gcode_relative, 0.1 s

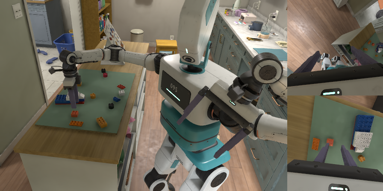R 481 -396 77, -1 0 -100, -43 -90 0, 49. L 250 285 322, 35 -25 -90, 40 -83 39, 128. Base. Camera 637 645 770, -40 -74 -53, -89 45 4

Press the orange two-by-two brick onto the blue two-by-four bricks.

T1 G91 G1 X2.8 Y4.1 Z-5.5 A-0.1 B-0.3 C-0.4 S49.3
